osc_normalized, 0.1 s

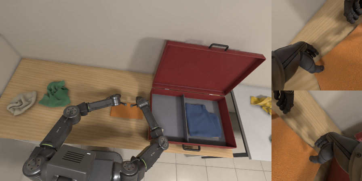R 585 -268 823, -12 -1 -99, 99 11 -13, 39, tips 13 14 104, 18 65 106, 3 66 105, -11 65 102, -23 68 92. L 586 -103 821, -13 0 -99, -99 3 13, 40, tips 13 -13 104, 17 -66 105, 3 -66 105, -10 -65 102, -23 -67 92. Base. Camera 125 -152 1965, 45 -7 -89, 7 -99 12

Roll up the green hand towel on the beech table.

[-0.002, 0.004, 0.047, -0.004, -0.013, 0.000, 0.00, 0.000, 0.000, 0.000, 0.000, 0.000, 0.000, 0.000, 0.000, 0.000, 0.000, 0.000, 0.000, 0.000, 0.000, 0.000, -0.004, 0.020, 0.047, -0.005, -0.009, 0.000, -0.01, 0.000, 0.000, 0.000, 0.000, 0.000, 0.000, 0.000, 0.000, 0.000, 0.000, 0.000, 0.000, 0.000, 0.000, 0.000, 0.000, 0.000, 0.000]
